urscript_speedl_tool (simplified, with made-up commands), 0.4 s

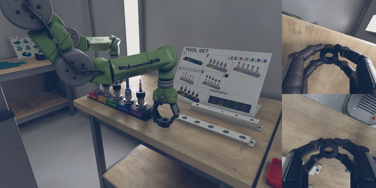R 82 388 652, 0 100 0, -95 0 31, 18, tips 19 -17 146, 18 17 145, -18 17 145, -18 -17 145. L -174 389 1170, 0 100 0, 43 0 90, 22, tips 19 19 146, 18 -19 146, -18 -17 145, -18 17 146. Base. Camera 425, -1 38 93, 100 4 0

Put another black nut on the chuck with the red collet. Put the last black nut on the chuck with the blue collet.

right: speedl(in_tool([-0.006, 0.005, -0.139, 0.00, 0.00, -0.69]), a=5)
right: rq_move(249)
right: set_thumb([0.000, 0.000, 0.000])
right: set_index([0.000, 0.000, 0.000])
right: set_middle([0.000, 0.000, 0.000])
right: set_ring([0.000, 0.000, 0.000])
left: speedl(in_tool([0.002, -0.015, -0.099, -0.01, 0.00, -0.68]), a=5)
left: rq_move(243)
left: set_thumb([-0.001, -0.012, -0.007])
left: set_index([0.000, 0.018, -0.010])
left: set_middle([0.000, 0.017, -0.007])
left: set_ring([0.000, -0.015, -0.009])
set_base([0.000, 0.000, 0.000])
